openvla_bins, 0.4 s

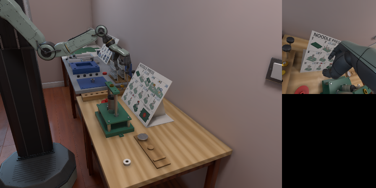R -123 -171 1313, -3 92 40, 99 7 -9, 28, tips 20 24 149, 19 89 150, 8 52 89, -13 48 79. Base. Camera 1397, 3 -91 -40

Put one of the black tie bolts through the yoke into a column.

137 108 200 127 161 143 61 128 128 128 128 128 128 128 128 128 128 128 128 128 128 128
